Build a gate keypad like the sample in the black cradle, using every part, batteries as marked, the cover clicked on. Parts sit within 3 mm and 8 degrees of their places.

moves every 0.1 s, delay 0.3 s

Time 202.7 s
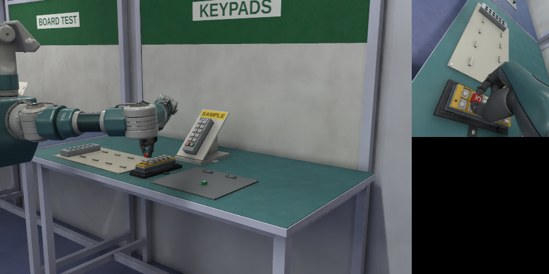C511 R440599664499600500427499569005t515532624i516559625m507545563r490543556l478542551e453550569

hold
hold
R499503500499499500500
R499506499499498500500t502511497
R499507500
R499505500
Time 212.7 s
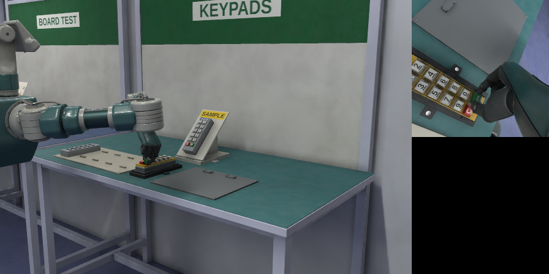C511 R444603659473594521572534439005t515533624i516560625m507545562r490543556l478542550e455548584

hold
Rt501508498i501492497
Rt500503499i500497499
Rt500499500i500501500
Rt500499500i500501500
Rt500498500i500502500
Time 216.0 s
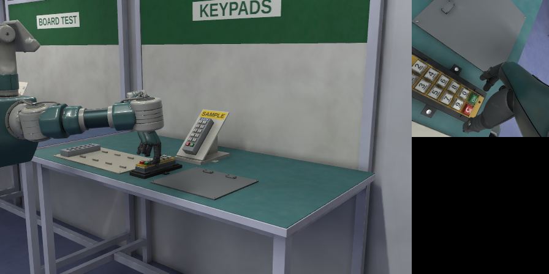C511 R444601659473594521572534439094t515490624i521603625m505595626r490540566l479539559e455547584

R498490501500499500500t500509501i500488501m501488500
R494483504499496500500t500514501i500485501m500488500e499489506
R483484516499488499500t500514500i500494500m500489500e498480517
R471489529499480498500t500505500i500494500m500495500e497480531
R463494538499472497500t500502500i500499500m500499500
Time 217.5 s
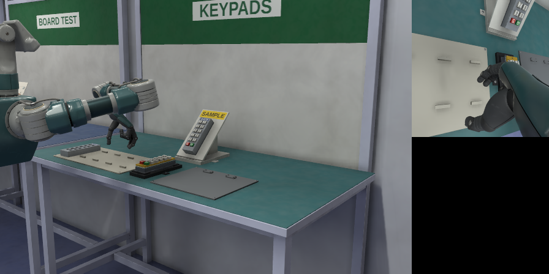C511 R407594695481597488587523545068t515505624i523588625m506589625r490540566l479539559e445537624

R467499531504463498500e491508518
R466500531505463499500e491509517
R466500532505464500500e490509517
R466500532505464500500e488511519
R465500533505463501500e486515521
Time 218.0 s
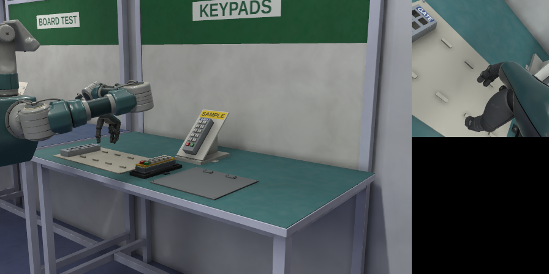C511 R390594712494599485539516591068t515505624i523588625m506589625r490540566l479539559e439541636

R464499534505463501500e483517523
R463501535505464502500e478517526
R461502538505464503500
R461506538504465503500
R467516532504470503500e464524529
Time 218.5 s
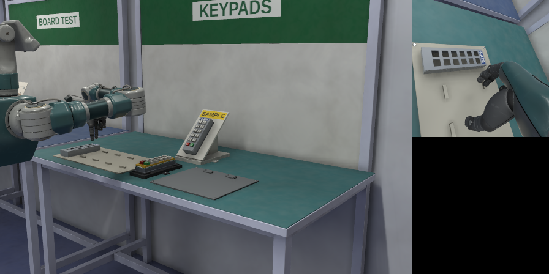C511 R371594730502600492472509596068t515505624i523588625m506589625r490540566l479539559e429547648

R476525523503476502500e469523521
R488525512502484502500e481520511
R496520503502491501500e493516503
R500511500
R500503499500499500500
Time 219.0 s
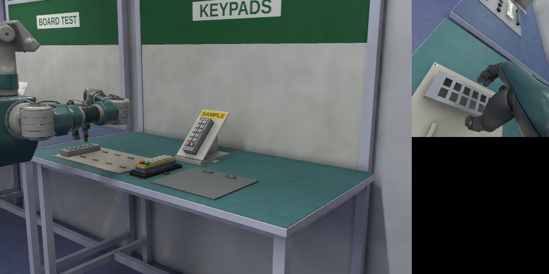C511 R354602746500600498425502567068t515505624i523588625m506589625r490540566l479539559e412559661

hold
hold
hold
hold
R500500499
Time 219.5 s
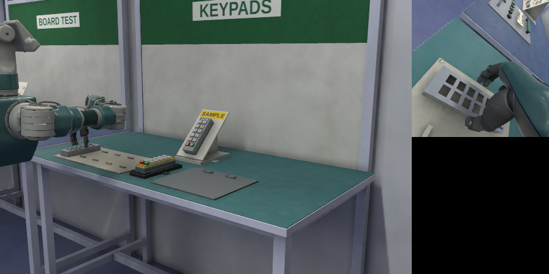C511 R354606747499600498422500562068t515505624i523588625m506589625r490540566l479539559e412561662

hold
R500500499
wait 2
R500504499
R499509499501500500500
R499511499
R499510498
R500508499
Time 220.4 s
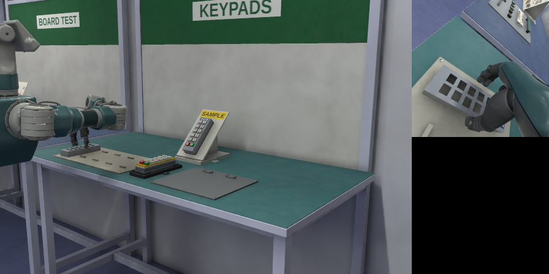C511 R354608747499600499422500563068t515505624i523588625m506589625r490540566l479539559e412562661

R499505499
R499502499
hold
Rt500503500i500497500m500497500
Rt500506500i500495500m500495500
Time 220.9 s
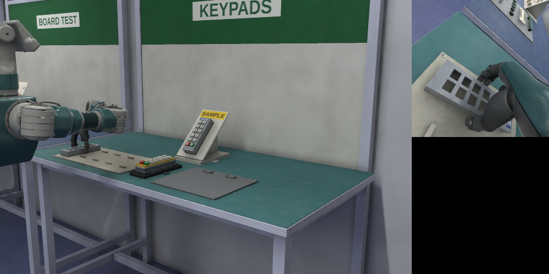C511 R354612746499600499422500562068t515505624i523588625m506589625r490540566l479539559e412564661

Ri500495500m500495500
Rt500505500i500495500m500495500
Rt500505500i500495500m500495500
Rt500499500i500495500m500495500
Rt501508500i500497500m500497500
Rt502525497i499490499m500490498r500500498l500501498
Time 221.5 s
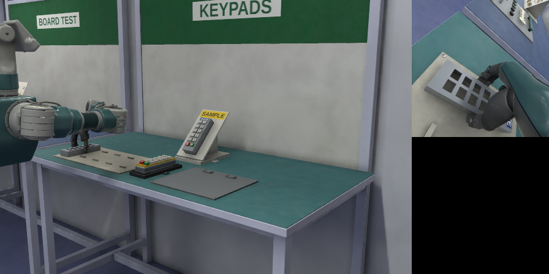C511 R354612746499600499422500563057t515511624i523582625m506582625r490540566l479539559e413564661

Rt503542490i499483497m499484495r500500497l501500497
Rt504544487i499480496m499481494l501500497
Rt504544486i498477495m499478493r500500497l501501498
Rr500500497l501500498
Rl500500498
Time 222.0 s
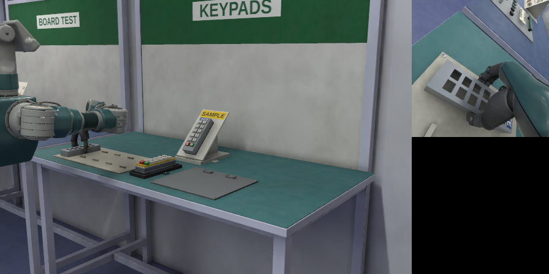C511 R354612746499600499422500563053t515513624i524581625m506581625r490540563l479539556e413564661

Rr500500497l500500498
hold
R499499500r500501497l500501498
R499491500
R500481499
R504469495r499501499l500501499e506478499
R510462491e513469494
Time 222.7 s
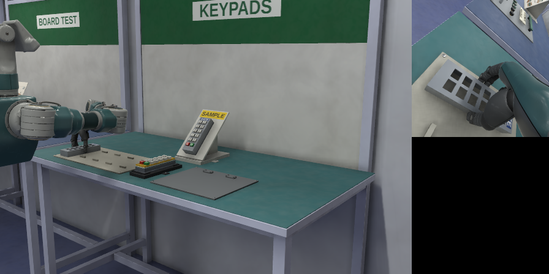C511 R354612747499600499422500562052t515513624i523581625m506581625r490541558l479540553e412564661

R524465480e526479483
R537475469t503543487r500501499l500501499
R547486463
R549495461
R549500461e537505459
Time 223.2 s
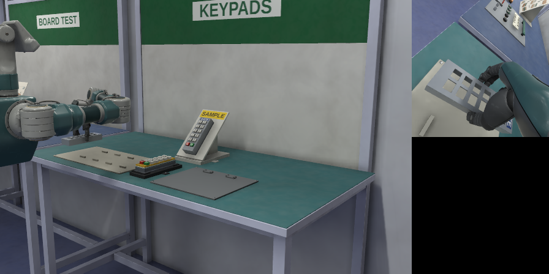C511 R361596741499600500422500563052t515513624i523581625m506581625r490542557l478542552e423554654

R549501461e534506455
R549500460e530505455
R549501460e526505454
R548501461e521506456
R548500461e518505455
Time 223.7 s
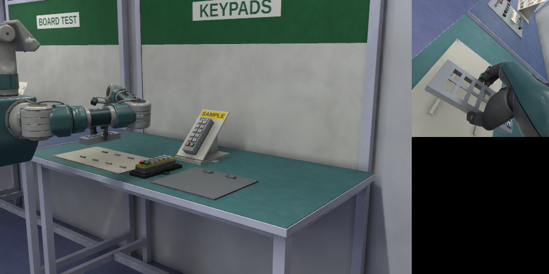C511 R388593720499600500422499563052t515513625i523581625m506581625r490542556l478542551e443556631

R549501461e515505454
R549500461499499500500e511506458
R548499461e508504460
R548500462t502543486i499477496m500478494r500501499e506500460
R548500462
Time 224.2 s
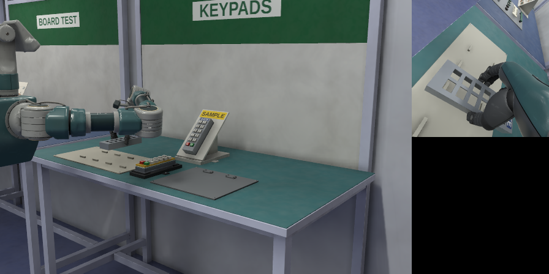C511 R415593700499600500422499562052t515513625i523581625m506581625r490542556l478542551e453559606

R546500463
R540503467
R532505473
R521508483
R510510491
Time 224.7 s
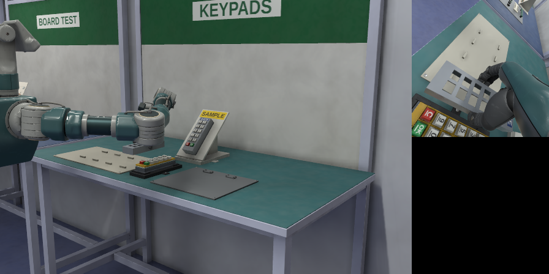C511 R441594680499600500421499562052t513513624i524580625m507581625r490543556l478542551e455560586

R503507497t506543486
hold
hold
hold
hold
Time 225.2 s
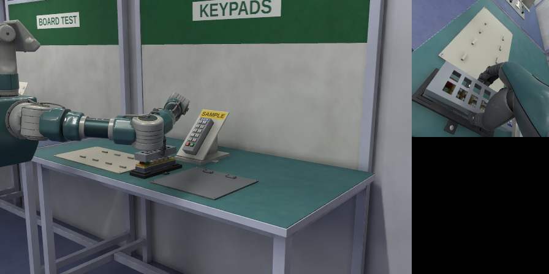C511 R450598673499600500421499562052t513513624i524580625m507581625r490543555l478542551e455561583

hold
R498499500
R497499500
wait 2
R499499500
R499500500
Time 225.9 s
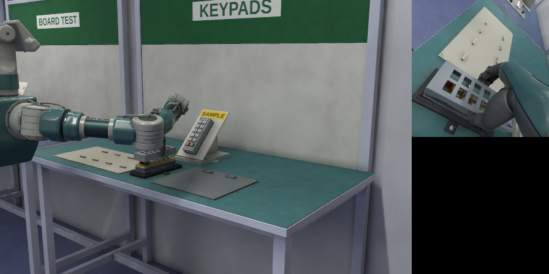C511 R450598673499600499421499562052t514513624i524581625m507581625r490543555l478542551e455561583

R499503501500501500500
R499507501499503501500e500499499
R498509500t506543486
R499509499
R499510499
R499511500
R498510500
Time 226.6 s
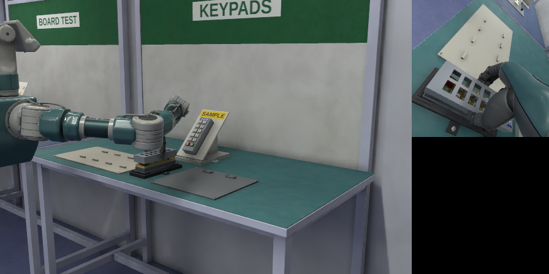C511 R450601673498600499423499564052t515513624i524581625m507581625r490543555l478542551e455561582

R498509500
R498507500
R499505500
hold
hold
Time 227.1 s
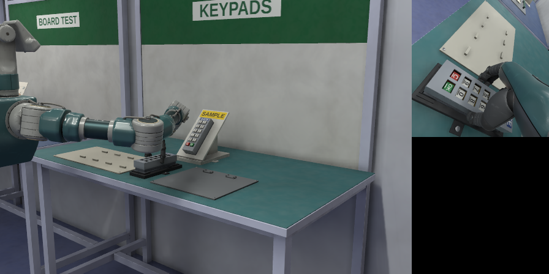C511 R450607673498600499423499564052t515513624i524581625m507581625r490543555l478542551e454563582

hold
R498502500
R498505500501500499500
R498506500
R499507500500500500500
R499510500
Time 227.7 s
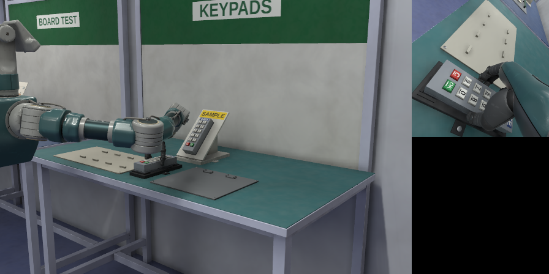C511 R450608673498600499423499564052t515513624i524581625m507581625r490543555l478542551e454564582

R499512500
R499514500
R499515500
R499516499
R499516499
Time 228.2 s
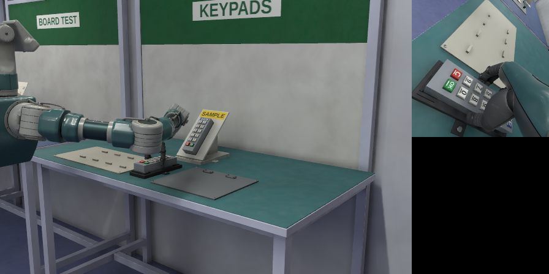C511 R450609674498600500423499564052t515513624i524580625m507580625r490543555l478542551e454564582

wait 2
R499511499
R499506499
R499503500
R499499500
R499497500
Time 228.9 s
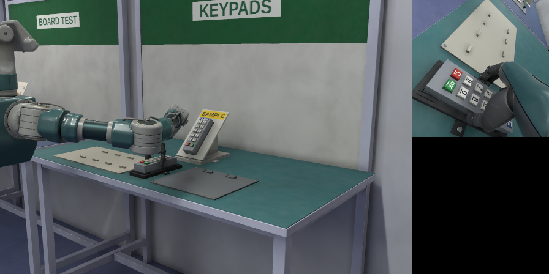C511 R449609674499600500423499564052t515513624i524580625m507580625r490543555l478542551e454564582

R498495500
hold
hold
hold
Rt503544487
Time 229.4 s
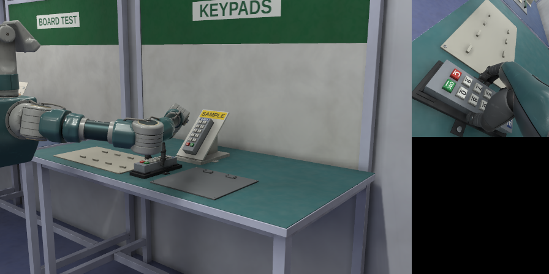C511 R450608674498600499423499564053t515513624i524580625m507580625r490543555l478542551e454564582

hold
R499499500500499500500
R499501500
hold
R499502500
hold
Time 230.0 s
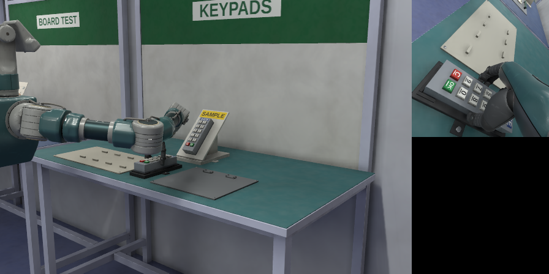C511 R450608674498600499422499563053t515513624i524580625m507580625r490543555l478542551e454564582

R499501500
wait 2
R499501500499500500500t502523496i499489498m499489497
Rt500499500i500499500m500499500
Ri500501500m500501500
Rt500499500i500502500m500502500
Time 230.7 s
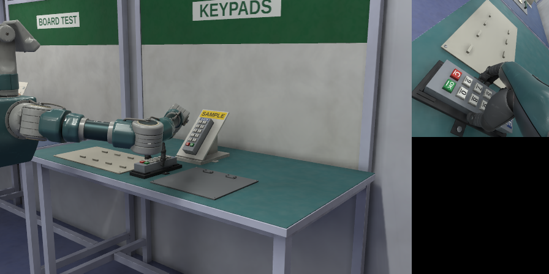C511 R450608674498600499422499563053t515512624i524580625m507580625r490543555l478542551e454564582

Rt500499500i500502500m500502500
Rt500498500i500503500m500503500
Rt500492500i500508500m500508500r500499504l501498502
R498499500i500509500m500509500r500499503l500499502
Rt500496500i500505500m500505500r500498507l500499504
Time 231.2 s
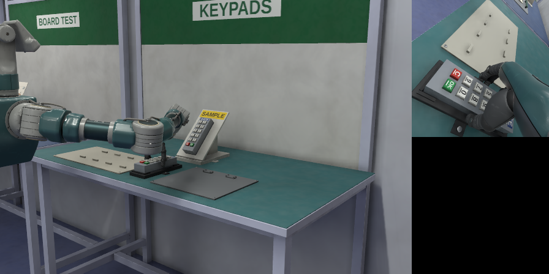C511 R450609674498600498422499563059t515509624i524583625m507584625r490543555l478542551e454565583

Ri499500500m499500500r500499504l500499503
Rt500501500i500498500m500498500l501497504
Rr500500502l501498503
Rt500501500r500500502l501499504
Rr500500502
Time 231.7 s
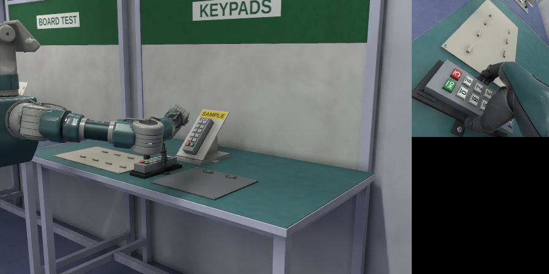C511 R450609674498600498422499563072t515503624i523590625m506590625r490541562l478540556e454565583

Rr500500502
R499495500
R499488500
R499477499r500499501e501489500
R498465499
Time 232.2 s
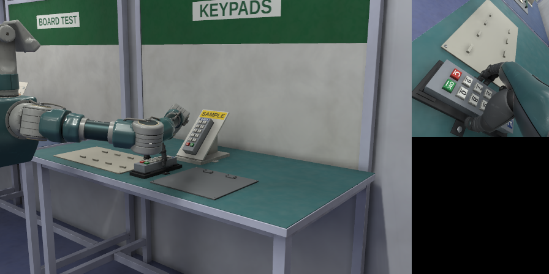C511 R450608674498600498422499563070t515504624i524589625m507589625r490541565l479539559e454564583

R498454496t500495500i500505500m500505500
R498448490t500490500i500510500m500510500
R499455479
R498473467
R499492466
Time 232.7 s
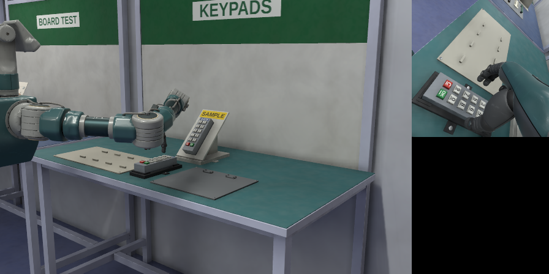C511 R450589672498600499422500563080t515499624i524594626m507594625r490540566l479539560e455557582

R499503475
R498506487
R498504496
hold
hold
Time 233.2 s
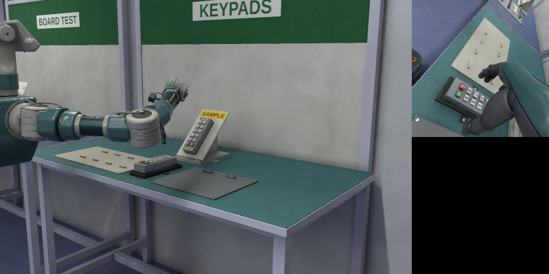C511 R450583658498600499422500563090t515494624i524599625m507599625r490540566l479539560e453556570

hold
hold
hold
hold
hold
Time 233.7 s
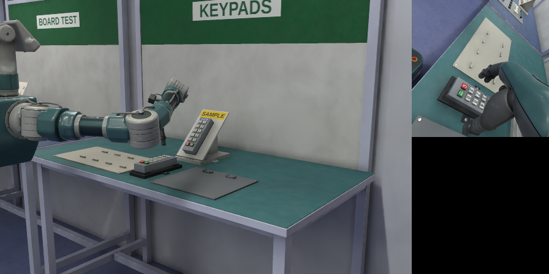C511 R450584658498600498422500563090t515494624i524599625m507599625r490540566l479539560e453556570

hold
hold
hold
hold
hold
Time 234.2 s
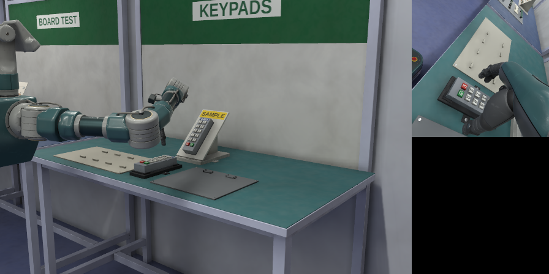C511 R450584658498600498422500563090t515494624i524599625m507599625r490540566l479539560e453556570

done
